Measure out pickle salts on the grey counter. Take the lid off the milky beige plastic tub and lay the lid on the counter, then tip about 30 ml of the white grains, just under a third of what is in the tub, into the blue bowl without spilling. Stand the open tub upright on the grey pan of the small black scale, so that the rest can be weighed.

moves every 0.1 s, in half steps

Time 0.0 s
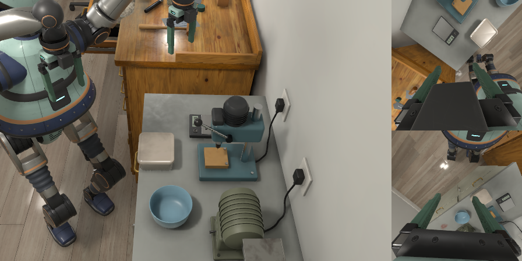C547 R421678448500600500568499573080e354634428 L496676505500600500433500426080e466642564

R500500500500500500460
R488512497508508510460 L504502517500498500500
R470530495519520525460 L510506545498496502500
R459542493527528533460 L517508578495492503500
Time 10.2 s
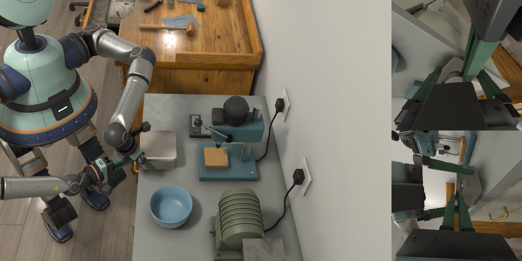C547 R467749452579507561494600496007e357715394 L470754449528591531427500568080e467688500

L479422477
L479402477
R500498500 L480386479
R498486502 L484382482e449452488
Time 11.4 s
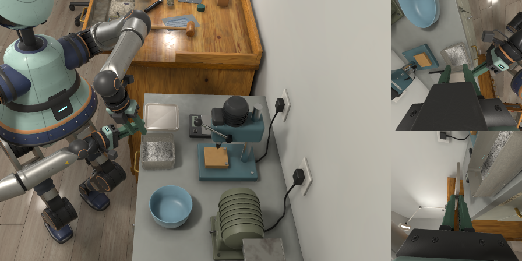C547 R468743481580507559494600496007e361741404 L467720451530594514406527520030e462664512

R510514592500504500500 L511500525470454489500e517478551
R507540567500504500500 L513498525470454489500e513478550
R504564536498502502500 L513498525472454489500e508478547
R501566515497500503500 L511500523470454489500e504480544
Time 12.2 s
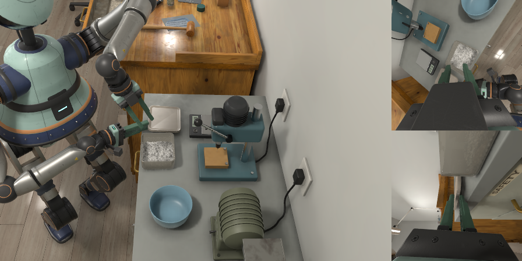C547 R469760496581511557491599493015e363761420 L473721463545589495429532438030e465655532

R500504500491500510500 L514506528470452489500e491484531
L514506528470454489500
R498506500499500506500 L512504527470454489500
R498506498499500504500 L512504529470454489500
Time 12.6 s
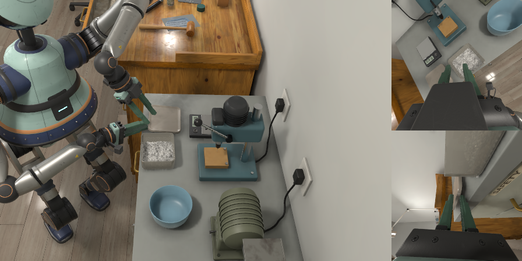C547 R470760496581516557487599490015e365759419 L475722468554584492454521414030e463652538

L512504529470454489500e503500513
L514506530470452489500e506502508
L512506527472456489500
L508502518483472494500
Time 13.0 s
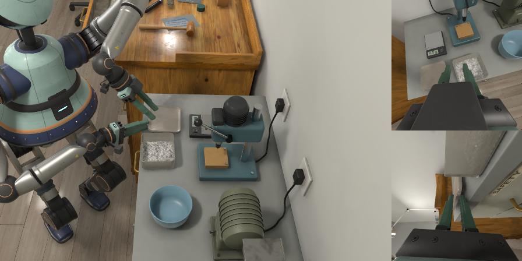C547 R470760496581517557487599490016e365759419 L478723475564577494489501401030e463651541

L503500505494490499500
hold
hold
R498506500491500512500
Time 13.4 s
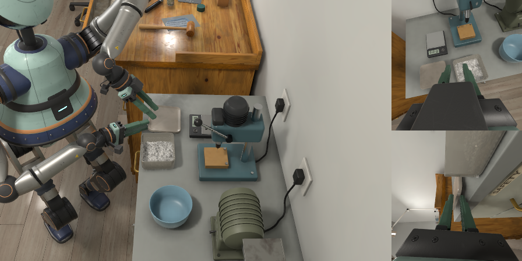C547 R470760496581517557486598490015e365759419 L478723475564577494491500400030e463651541

R498506498484500525500
R498506498481500530500
R498506498479500528500
R493504494483500523500
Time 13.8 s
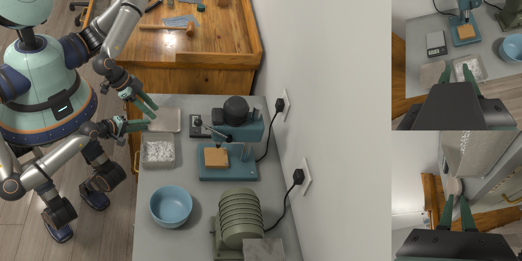C547 R470760496575540553467591476016e373750416 L478723475564577494491500400030e462651541

R488502491488500518500
R479500485
R470494479
R454486469503500497500e447508473
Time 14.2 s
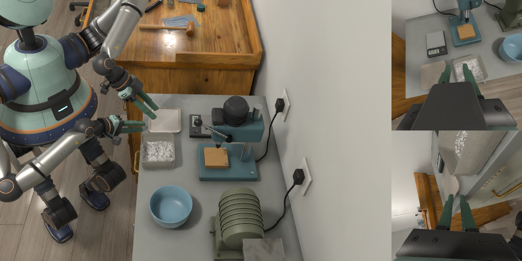C547 R465760493572547551462588473016e373746412 L478723475564577494491500400030e463651541

R440480458507500489500e420510465 L498502500
R432480439509500486500 L494512501500496500500
R427480424509500486500 L491522502500494500500
R434484411509498488500 L489534502500492500500
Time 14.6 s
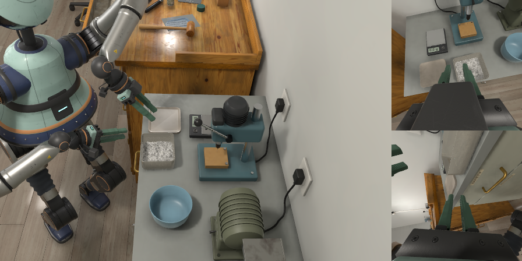C547 R449755478576536554471593479016e351745403 L477726475564577496494500400030e462651539

R448488406509498490500 L487540503500490500500
R465490420506500491500 L487538501500490500500
R475492439505500495500e445436479 L489532502500492500500
R479496448503500497500e455460492 L491530502500492500500
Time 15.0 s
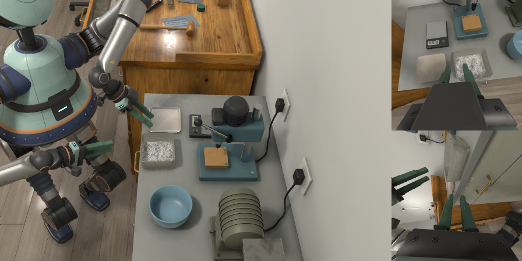C547 R441753461578530555476596483016e332729395 L475734476564577500501500400030e462653532

R479496446503502495500e447496506 L491530502500492500500
R475494441503500495500e436528520 L489532502500492500500
R467494427503498495500e428532527 L487536501500492500500
R464492422504498493500e434530530 L487536501500492500500
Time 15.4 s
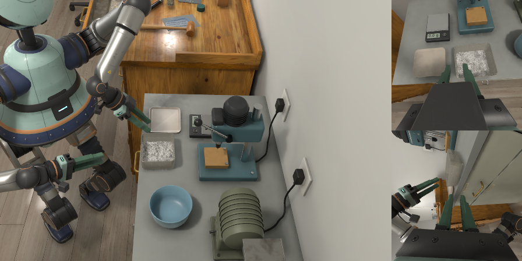C547 R435752447579525555479597486016e319731398 L472742476564576504507500400030e461655526

R468490433506500491500e448528529 L489532502500492500500
R476494451e464522523 L491524502500494500500
R491498477
hold
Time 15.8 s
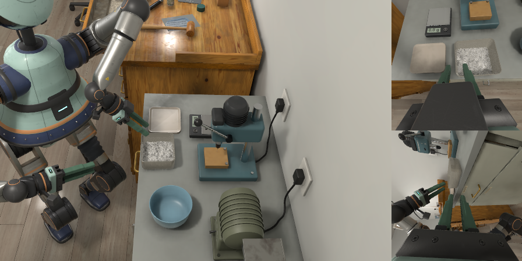C547 R431751438580521556483598488016e311735403 L471746476564576507511499401030e461656521

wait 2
R500500500
L502502500
L514518503
L529534507500498500500
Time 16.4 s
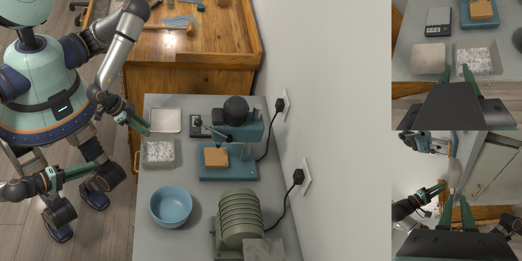C547 R431751438580521556483598488016e311736403 L473748477564576507511500401030e461657521

L537542508
L535542508e537536500
L530536505e540540505
L522526503e530532505
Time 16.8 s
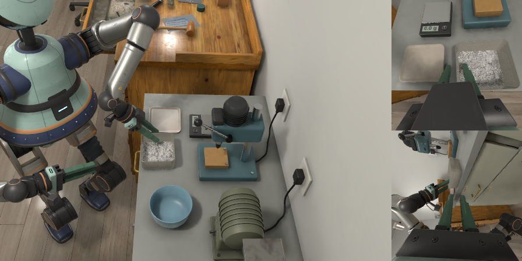C547 R431751438580521556482598488016e311736403 L480756478564577507512499401030e468664521

L512512503
hold
L500502500
L500502500502500500470
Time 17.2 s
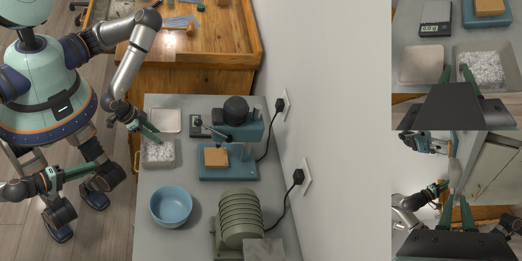C547 R431751438580521556482598488016e311736403 L481757478564576507512499401030e470666521

L500500500
L498498500500500500500
hold
L500500500
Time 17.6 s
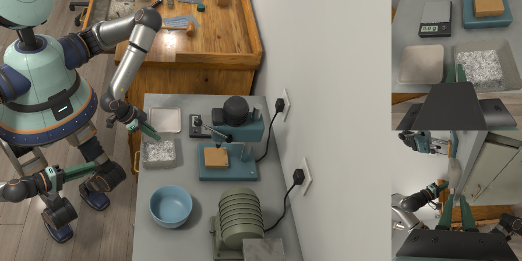C547 R431751438580521556483598488016e311736403 L481757478564576507512499401004e470666521

hold
hold
hold
hold
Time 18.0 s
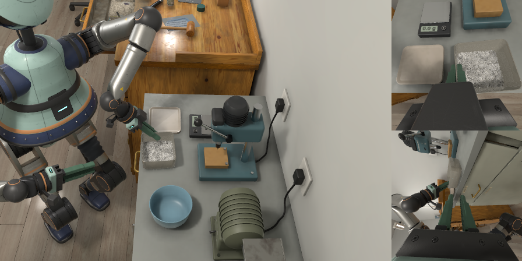C547 R431751438580521556483598488016e311736403 L481757478564576506511498401003e470666522

L502490502e510506509
L502474500504500501500e516506520
L503454497502504502500e508492528
L505436489503510503500
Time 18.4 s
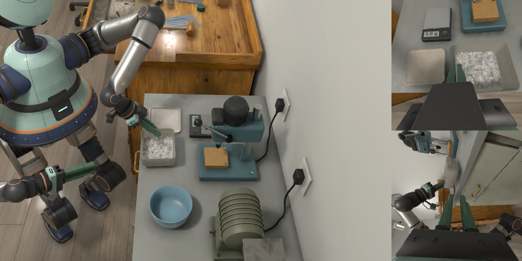C547 R431751438580521556483598488016e311736403 L481749478563577506509501400003e472666525

L510428476509524504500
L514430464517536508500
L518432459521542509500
L518440457521542509500
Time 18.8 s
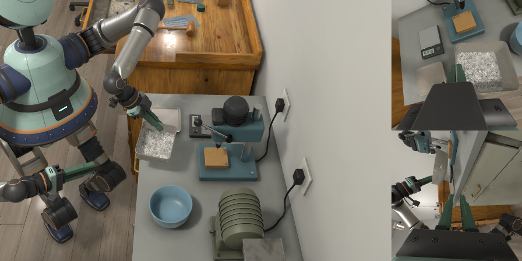C547 R431751438580521556483598488016e311736403 L484735470559581500482514403003e472662532

L520450455523540505500
L524458450529542500500
L524464448531540499500
L525466446531540497500e481500459
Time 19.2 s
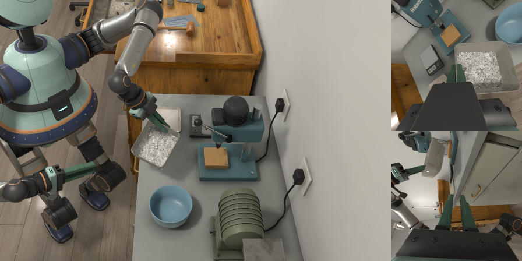C547 R431751438580521556482598488016e311736403 L489726459557582501455533417003e471663528

L525468446530540496500
L527468447530540496500
L529470445530540495500
L529474443528540492500
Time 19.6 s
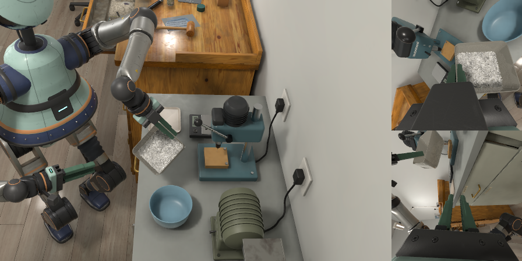C547 R431751438580521556482598488016e311736403 L494720449560580503437549440003e466664518

L529476437525540489500
L529480435522542486500
L532482433522542485500e475516457
L534484434522542483500e474518459
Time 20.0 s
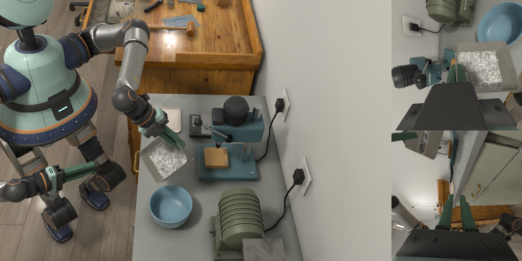C547 R431751438580521556482598488016e311735403 L502715433568574498428565476003e461669507

L534486434520544482500e481520465
L535488436519544482500
L536490441517544479500
L535494446515542479500
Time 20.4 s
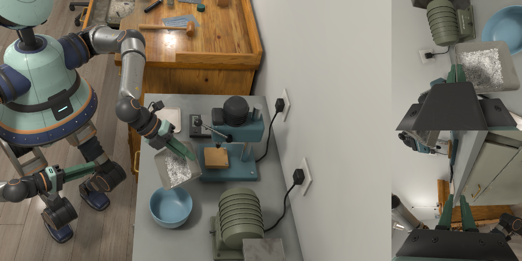C547 R431751438580521556482598488016e311735403 L509713420575565484436576509003e458674500

L534496450513538480500
L528496459510532484500
L516498477506520491500
L506498493
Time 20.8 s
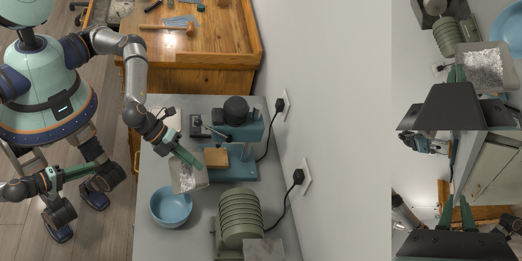C547 R431751438580521556482598488016e311736403 L514712413577559474447581525003e459677499

hold
hold
hold
hold
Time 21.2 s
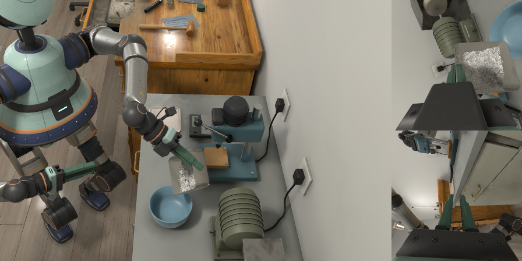C547 R431751438580521556482598488016e311736403 L514712412577559474447581526003e459677499

hold
hold
hold
hold
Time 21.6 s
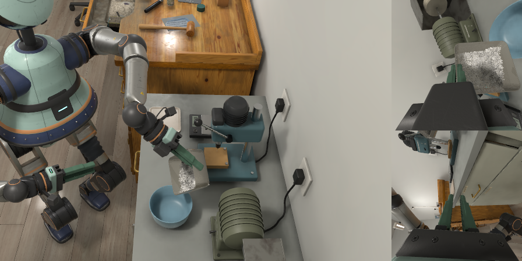C547 R431751438580521556482598488016e311736403 L514712413577559474447581525003e459677499

hold
hold
hold
hold
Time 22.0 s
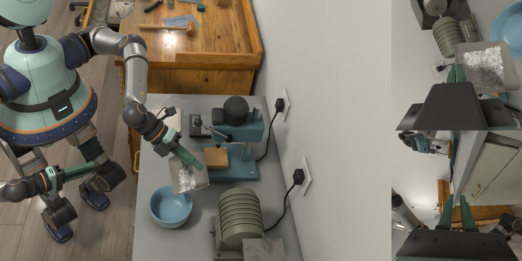C547 R431751438580521556483598488016e311736403 L514712413577559474447581525003e459677499

hold
hold
hold
hold
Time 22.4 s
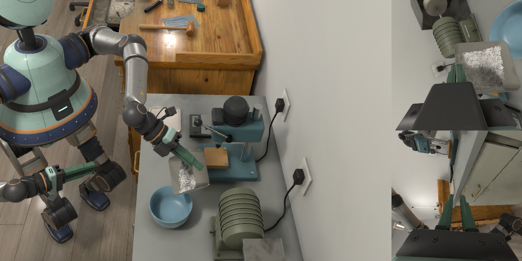C547 R431751438580521556483598488016e311736403 L514712413577559474447581525003e459677499

hold
L491498486504502493500
L484496472506502485500
L485498474508502483500
